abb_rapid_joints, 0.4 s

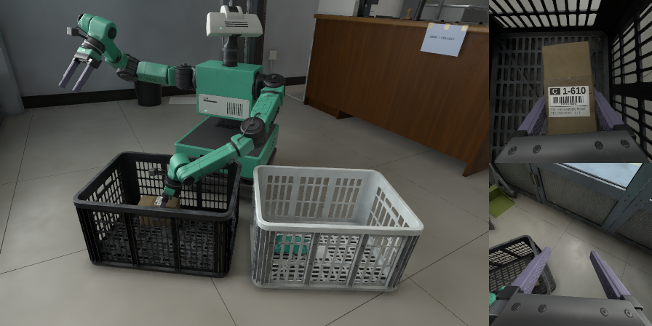R joints 94 83 -52 95 -107 94 25, 481 -415 525, 64 -22 -74, -34 -94 -1, 80. L joints 63 2 -95 48 -94 46 -30, 467 -132 72, 12 -39 -92, -96 -29 0, 68. Torso joints 78. Camera 1254 403 790, -85 -22 -47, -28 96 5
T_ROB_R: MoveAbsJ [94.1,83.1,-52.5,95.4,-106.9,93.6,25.3], vmax, fine, tool0;
T_ROB_R: g_MoveTo 80.0;
T_ROB_L: MoveAbsJ [63.3,2.2,-95.3,48.1,-94.4,46.5,-29.6], vmax, fine, tool0;
T_ROB_L: g_MoveTo 67.9;
Set_torso [78.4];

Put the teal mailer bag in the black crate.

T_ROB_L: MoveAbsJ [65.1,3.6,-95.4,51.4,-94.9,47.7,-27.3], vmax, fine, tool0;
T_ROB_L: g_MoveTo 80.0;
